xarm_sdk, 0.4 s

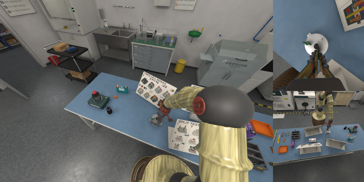R 452 76 106, 0 0 -100, 65 -76 0, 3. Base. Camera 52 211 922, 65 15 -75, 22 -97 0
arm.set_servo_cartesian([452.0, 76.1, 106.2, 180.0, 0.0, 40.9])
arm.set_gripper_position(22)
base.move(0.0, 0.0, 0.0)

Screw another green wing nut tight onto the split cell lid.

arm.set_servo_cartesian([452.2, 76.3, 106.5, 180.0, -0.4, -6.7])
arm.set_gripper_position(0)
base.move(0.0, 0.1, 0.0)
